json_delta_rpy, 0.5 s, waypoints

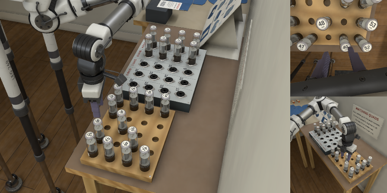R 538 -270 155, 0 -1 -100, 22 -97 1, 42. Base. Camera 879 -885 861, -21 69 -69, 96 28 -1

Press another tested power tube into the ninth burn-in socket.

{"arm": {"position": {"x": -1.1, "y": -19.0, "z": -15.0}, "rotation": {"roll": -0.3, "pitch": -0.3, "yaw": 0.5}}, "base": {"forward": -0.1, "left": -0.1, "turn_left": 0.0}}
